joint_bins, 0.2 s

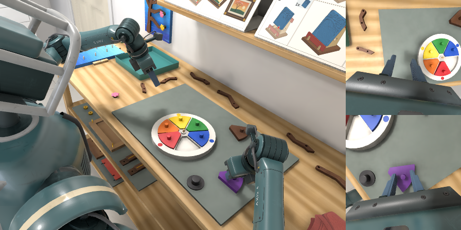R joints 66 56 -53 101 -90 86 -25, 494 -231 38, 17 38 -91, 91 -41 0, 35. L joints 94 50 -70 107 -97 93 40, 504 197 144, 40 -11 -91, -29 -96 -1, 40. Torso joints 244. Base. Camera 29 -480 628, 51 60 -62, 79 -62 5

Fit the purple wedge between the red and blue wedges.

127 128 128 128 128 127 128 1 128 128 128 128 128 128 128 93 128 128 128 128
